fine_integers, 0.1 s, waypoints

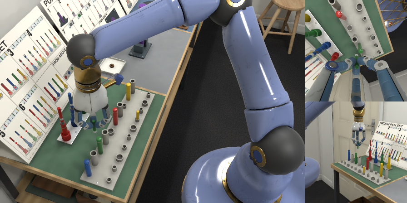R 515 0 151, 0 0 -100, -50 86 0, 4, tips 0 -9 146, 10 6 146, -9 5 146. Base. Camera 257 420 801, 15 -64 -75, -95 -31 7
51539,40,15127,-8204,30303,53,429,0,-873,14620,960,567,14579,-923,511,14575,0,0,0

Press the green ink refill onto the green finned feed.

54985,-4099,16127,-8118,30351,-10,0,0,-67,14224,-61,-67,14008,111,-103,14001,-6,0,-1
